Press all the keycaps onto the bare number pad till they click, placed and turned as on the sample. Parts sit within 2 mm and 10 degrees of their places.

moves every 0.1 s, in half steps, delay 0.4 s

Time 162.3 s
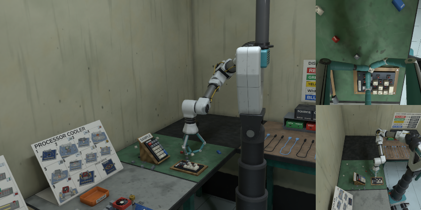C514 R537672634500600500546500411010t500495667i513505668m486507668e596560692

R493512449500464500500
R496518463500474500500
R498516480
hold
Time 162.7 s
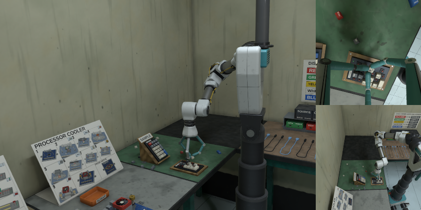C514 R536672623500600500569500427010t500495667i513505668m486507668e587562688

hold
hold
hold
R503502497500508500500
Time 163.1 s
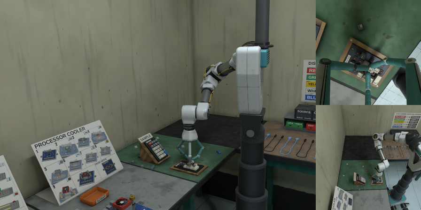C514 R534675616500600500581500441010t500495667i513505668m486507668e580565685

R504504499500514500500
R504506499
R501506499500506500500
R501508499
R500506497
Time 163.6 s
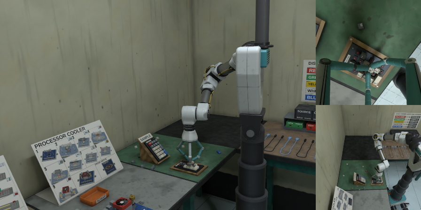C514 R535676616500600500580500439010t500495667i513505668m486507668e581566685

hold
hold
hold
Rm503500499
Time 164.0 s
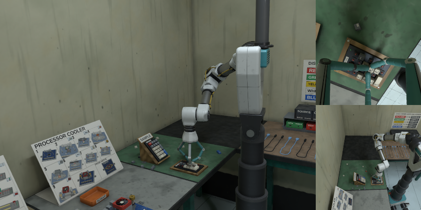C514 R535677616500600500577500436010t500495667i513505668m486507668e581567685

Rt500496500i498501499m502500499
Rt500491501i501503500m500502500
Rt500488501i503503500m498502500
Rt500491501i503503500m498503500
Rt500493501m498501500
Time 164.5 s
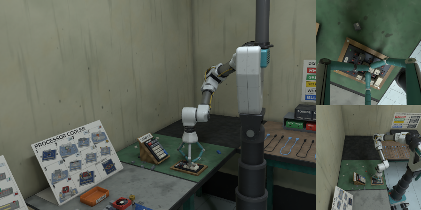C514 R535678616500600500577500436010t500495667i513505668m486507668e581567685

Rt500495501
hold
Rt500497501
R501496499t500500501
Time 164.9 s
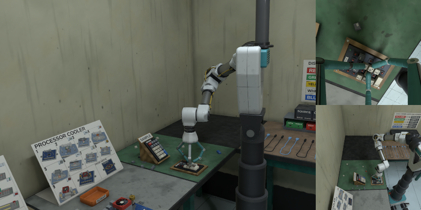C514 R535678616500600500577500436022t500484667i515509668m485509668e581567685

R501492499t500502500
R503490494
R506492492
R506494492
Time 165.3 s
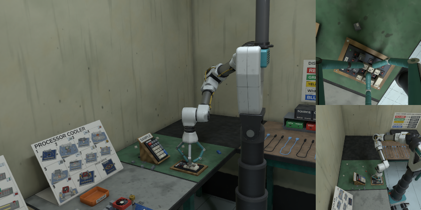C514 R535678616500600500577500436025t500480668i516509668m484509668e581567685

hold
hold
hold
R503498494t500504500i497498500m503498500
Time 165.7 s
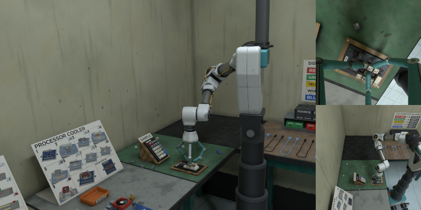C514 R535677616500600500577500436024t500482668i516509668m484509668e581567685

R506498492t500505500i496497500m504498500
Rt500505500i496497500m505498500
R506500495t500505500i495498500m505498500
Rt500505500i495498500m504497500
R503504497t500505500i495498500m504497500
R500506497t500505500i496497500m504497500
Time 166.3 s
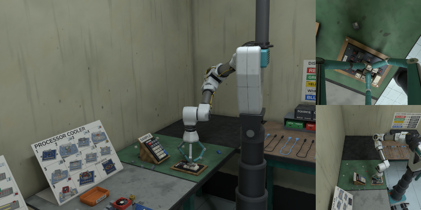C514 R536676615500600500577500436018t500485668i514508668m487507668e581567685

R500510497t500505500i496497500m504498500
R500512497t500505500i496497500m504498500
R503516497t500502499i497498498m503499498
R504516496t500504497i494497496m506497496
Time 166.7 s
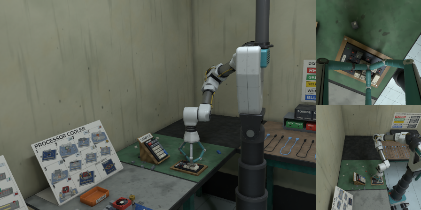C514 R537677614500600500577500436005t500491668i508505668m492504668e581567685

Rt500506497i492495495m508495495
R504506496t500506498
R503498497
R503492497
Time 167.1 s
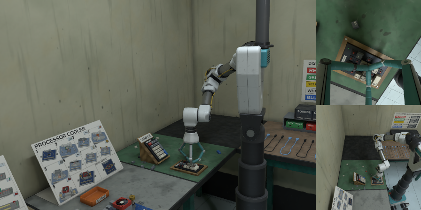C514 R536678615499600500577500436000t500495667i505503668m495504668e581568684

R503488497
R503488497
hold
hold
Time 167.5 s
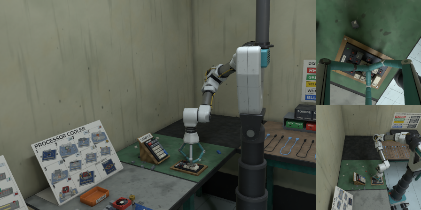C514 R536678614500600500577500436000t500496666i505503667m495503667e581568684

hold
R500490511500514500500t500505497
R499484528500528500500t500499498i498499497m502499497
R498482554500548500500t500487501i509506500m491505500e546476526
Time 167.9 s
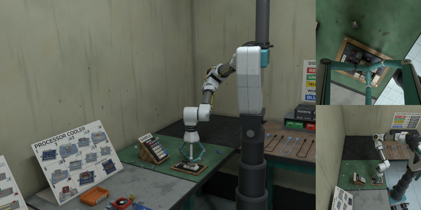C514 R537677614500600500577500436000t500496666i505503667m495503667e582567685

R499488572500564500500t500485501i516510501m483509501
R497494585500576500500t500481502i516510502m483509502
R498498589500582500500
R497498590500582500500
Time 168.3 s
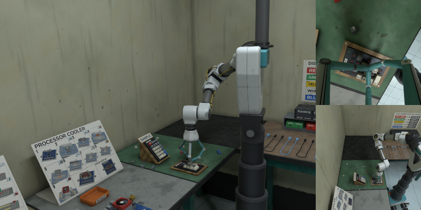C514 R536675618500600499570500429000t500494666i506503666m495503666e583566686

R497498590501582499500
R497498590501582499500
R497498590501582501500
R497498590501582501500e543480511
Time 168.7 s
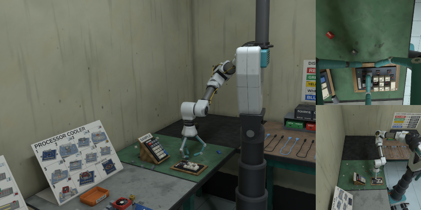C514 R536674633500600499530499405039t500474668i522513668m477513668e594563690

R498498592501582501500
R495496592500582500500
R497498590500584500500
R497498590501584499500
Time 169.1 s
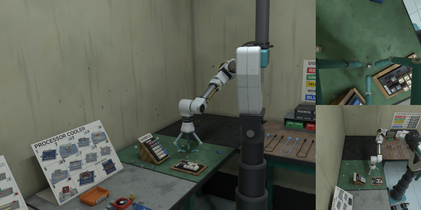C514 R535674650500600500480500402040t500473668i522513668m477513668e603561693

R497498590501582499500
R495498589500580500500
R497500588500578500500
R499510578501572501500e501494501
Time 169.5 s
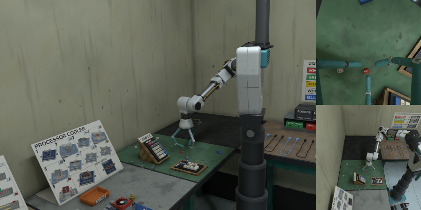C514 R534674668500600500429500429040t500473668i522513668m477513668e611557694

R499518566503562500500e496504498
R498528542503540500500e492510497
R499534520500522500500
R500524506
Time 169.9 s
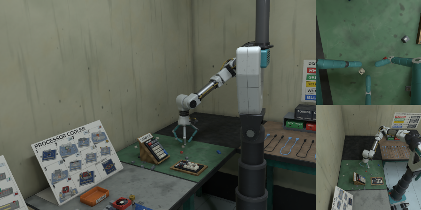C514 R533675683500600499406500465040t500473668i522513668m477513668e613557694

hold
R501500499
hold
hold
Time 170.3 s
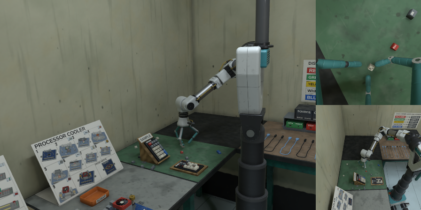C514 R533680690500600500401500489040t500473668i522513668m477513668e611558694

R501504499t500505500i495497500m505498500
R501508499
R501510499t500505500m505498500
Rt500505500i495497500m505497500
Rt500505500i495497500m505497500
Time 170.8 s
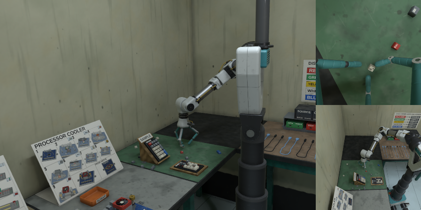C514 R533681690500600500401500489040t500473668i522513668m477513668e611559694

Rt500505500m505497500
Rt500505500i495497500m505497500
Rt500505500i495497500m505497500
Rt500505500i500500499m500500499
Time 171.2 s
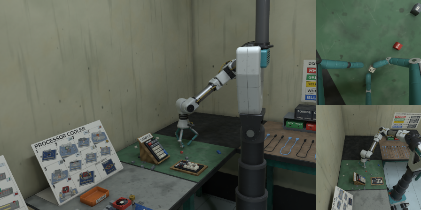C514 R533683691500600500401500489027t500480668i517510668m483510668e611560693

R502500496t500505500i500501499
Rt500505500
R500498497t500505500
Rt500505500
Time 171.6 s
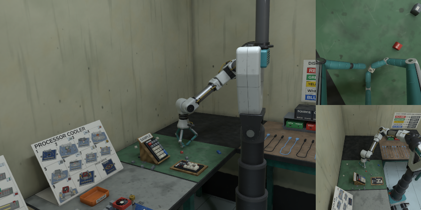C514 R533683691500600500401500489016t500487668i513507669m487507669e610560693

Rt500501499i498499499m501500499
Rm502499499
Rt500500499i496498499m503499499
R500494497
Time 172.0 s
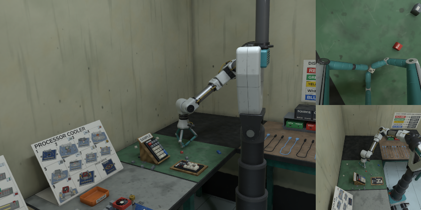C514 R533683691500600500401500489012t500493668i513507668m486507667e610560693

R500482497
R502468496500498500500
R502452487500492500500
R501446477501480499500
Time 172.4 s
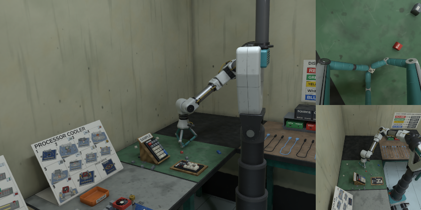C514 R533683691500600500401500489011t500495667i513507668m486507667e610560693

R497452456500462500500
R495468439500448500500
R497484429500438500500
R497492426500434500500
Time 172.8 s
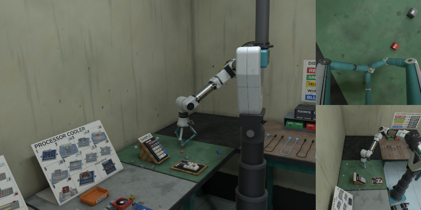C514 R533679690500600500401500488010t500496666i513506668m486507667e612558694

R496496425500434500500e480502499
R496496425500436500500
R494496426500436500500
R497498429500438500500
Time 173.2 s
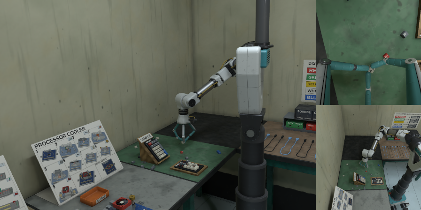C514 R533672681500600500408500461010t500496666i513506668m486507667e613556694

R497498429500438500500
R495498430500438500500
R495498430500438500500
R495498430500438500500
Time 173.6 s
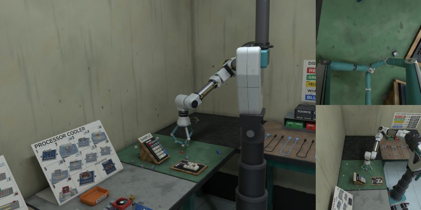C514 R531672668500600500431500427010t500496666i513506668m486507667e609557694

R497496432500440500500e468502495
R497496432500440500500
R497498432500442500500
R497500432500442500500
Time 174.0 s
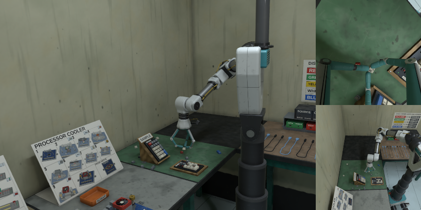C514 R531672655500600500468500405010t500496666i513506668m486507667e603560693

R495498433500442500500
R497498435500442500500
R497496435500442500500
R497498435500442500500
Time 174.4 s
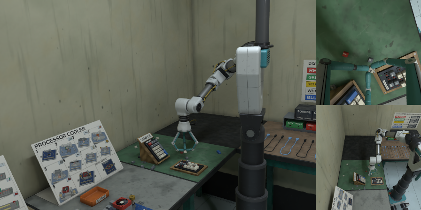C514 R530672645500600500500500400010t500496666i513506668m486507667e598560692

R497498435500442500500
R497500435500444500500
R497502435500444500500e451500483
R497504438500446500500
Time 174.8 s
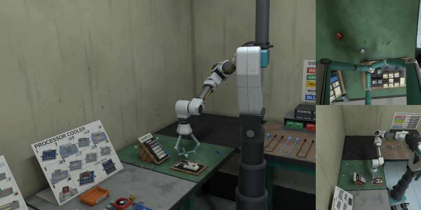C514 R529672633500600500536500407010t500496666i513506668m486507667e590562690

R498512450500456500500
R500518465500470500500
R501514480500484500500
hold
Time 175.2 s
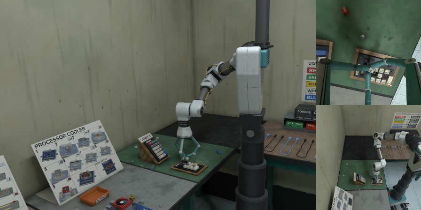C514 R528672622500600500566500425010t500496666i513506668m486507667e582564686

hold
hold
R501500499500502500500
R501502499500512500500
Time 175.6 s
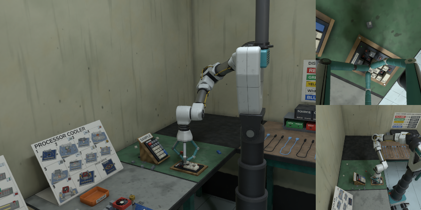C514 R528675615500600500581500441010t500496666i513506668m486507667e575565683

R503506500500520500500
R503506500500518500500
R501508499
R500506497
R500506497
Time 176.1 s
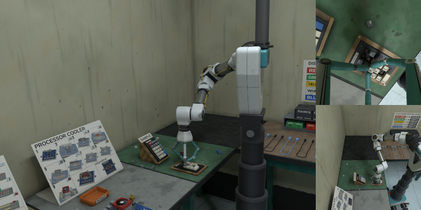C514 R528676615500600500580500440010t500496666i513506668m486507667e575565683

hold
hold
Ri497500499
Rm504499499
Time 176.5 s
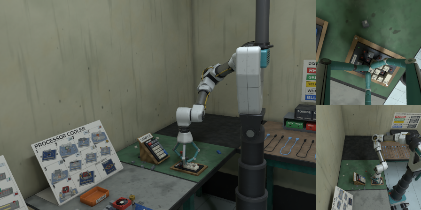C514 R528677615500600500575500434010t500496666i513506668m486507667e576567683

hold
hold
Rt500499500i498500499m503499499
Rt500494500i500501499m501500499
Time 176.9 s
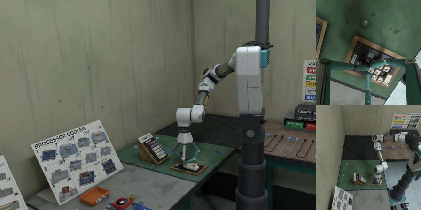C514 R528678615500600500575500434010t500496666i512506668m486507667e576567683

Rt500489501i502503500m499502500
Rt500488501i503503500m498502500
Rt500491501
Rt500494501
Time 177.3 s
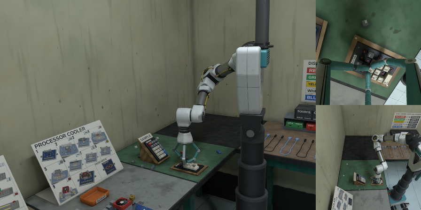C514 R528678615500600500575500434010t500495666i513506667m486507668e576567683

R501498499t500496501
R500494497
R502492496t500501500
R506490492
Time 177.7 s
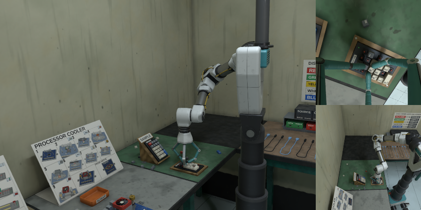C514 R528678615500600500575500434021t500484667i515509667m485509667e576567683

R507492490
Rt500501500
hold
hold
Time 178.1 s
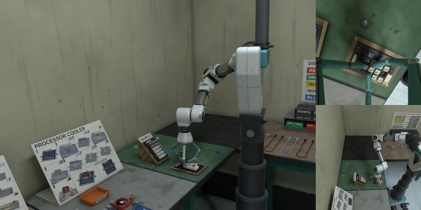C514 R528677615500600500575500434024t500480667i515509667m484509667e576567683

R504498496t500502500i498499500m502499500
R507498493t500505500i496498500m504498500
R507498493m504498500
R504500493t500505500i496497500m504498500
R502502496t500505500i496497500m504498500
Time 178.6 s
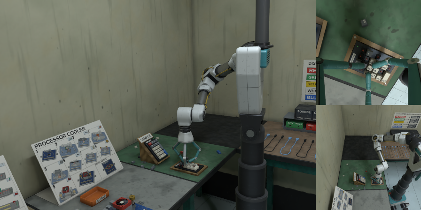C514 R529676614500600500575500434023t500482667i515509667m484509667e577567683

Rt500505500i496497500m504498500
R501504499t500505500i496498500m504497500
R500504497500498500500t500505500i496498500m504497500
R500504497500486500500t500505500i496498500m504497500
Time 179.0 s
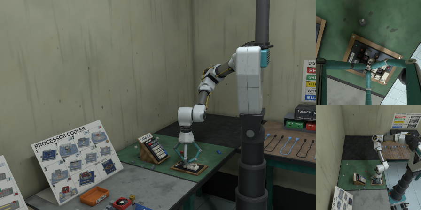C514 R530676614500600500575500434013t500488667i511507667m489507667e577567683

R502504496500476500500i496498500m504498500
R503510497500478500500t500501499i498498498m503498498
R503516497t500504497i495496496m506497496
R503516497t500506496i492495495m509495495
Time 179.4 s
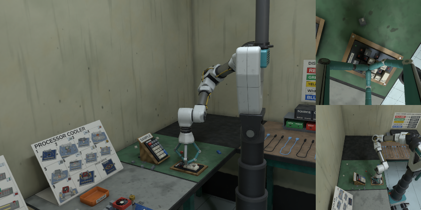C514 R530677614500600500575500434001t500494667i506504667m493504667e577568682

Rm508495496
R503506497
R503500497
R503492497
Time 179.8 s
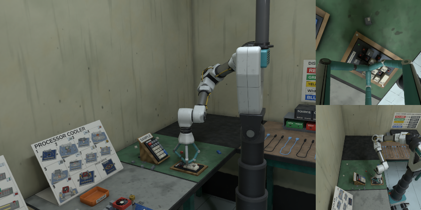C514 R529678614500600500582500443000t500496666i506504666m495503667e576567682

R503488497
R503488497
Rt500506497
hold
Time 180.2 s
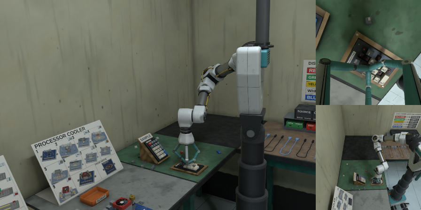C514 R530678614500600499582500443000t500496665i506503666m495503666e576567682

hold
R499488517500508500500m508496496
R497482538500518500500t500499499i498499498m502499498
R495482571500532500500t500487501i509505500m491506500
